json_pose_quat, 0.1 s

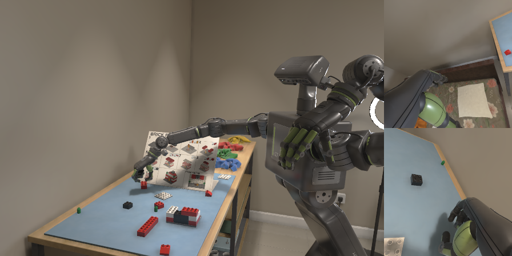R 575 -491 867, 0 0 -100, 98 19 0, 12, tips 17 28 106, 17 66 108, 6 43 74, -10 40 66, -21 39 60. L 276 402 1228, 0 0 -100, -100 0 0, 96, tips 15 12 123, 21 -106 124, 4 -106 125, -13 -107 122, -28 -104 102. Base. Camera 677 973 1410, -23 -96 -18, -97 23 3
{"right": {"position": [0.575, -0.491, 0.867], "rotation": [0.001, -0.636, -0.771, 0.002], "gripper": 0.012, "thumb": [0.017, 0.028, 0.106], "index": [0.017, 0.066, 0.108], "middle": [0.006, 0.043, 0.074], "ring": [-0.010, 0.040, 0.066], "little": [-0.021, 0.039, 0.060]}, "left": {"position": [0.276, 0.402, 1.228], "rotation": [0.000, 0.707, -0.707, 0.000], "gripper": 0.096, "thumb": [0.015, 0.012, 0.123], "index": [0.021, -0.106, 0.124], "middle": [0.004, -0.106, 0.125], "ring": [-0.013, -0.107, 0.122], "little": [-0.028, -0.104, 0.102]}, "base": [0.000, 0.000, 0.000]}

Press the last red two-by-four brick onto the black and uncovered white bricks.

{"right": {"position": [0.567, -0.542, 0.859], "rotation": [0.002, -0.678, -0.735, 0.002], "thumb": [0.017, 0.027, 0.106], "index": [0.017, 0.065, 0.108], "middle": [0.006, 0.044, 0.074]}, "left": {"rotation": [0.001, 0.707, -0.707, 0.001]}}
